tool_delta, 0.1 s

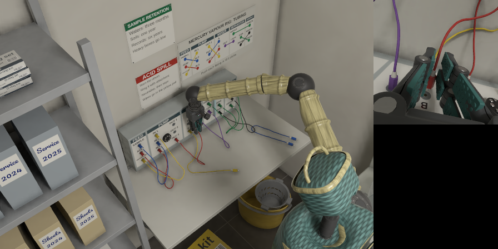R -53 1411 1377, -2 100 3, -78 0 -62, 13. Base. Camera 1539, -5 71 71, 100 7 0

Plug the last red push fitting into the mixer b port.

R497500500500498501487 B500500500
